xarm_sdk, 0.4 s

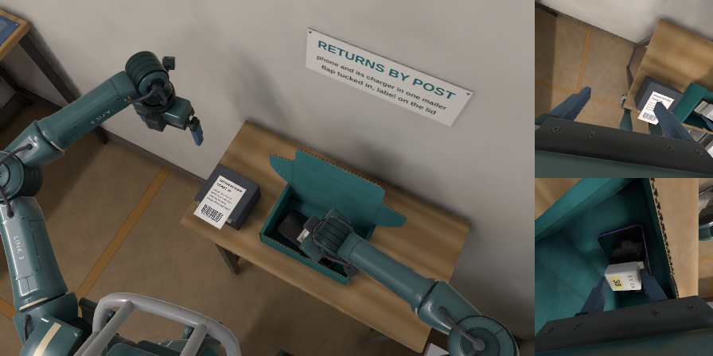R 465 -99 52, 26 20 -95, -92 34 -18, 54. L 525 266 207, 0 0 -100, 0 -100 0, 110. Base. Camera 166 -141 1055, 35 19 -92, 38 -93 -4
right.set_servo_cartesian([464.9, -99.3, 52.3, -169.3, 15.7, -107.6])
right.set_gripper_position(420)
left.set_servo_cartesian([525.0, 266.2, 207.0, 180.0, 0.0, 0.1])
left.set_gripper_position(850)
base.move(0.0, 0.0, 0.0)

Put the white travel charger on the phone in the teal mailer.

right.set_servo_cartesian([465.1, -99.2, 35.2, -168.8, 15.8, -107.8])
right.set_gripper_position(521)
left.set_servo_cartesian([524.9, 266.2, 206.9, 180.0, 0.0, 0.1])
base.move(0.2, 0.0, 0.0)
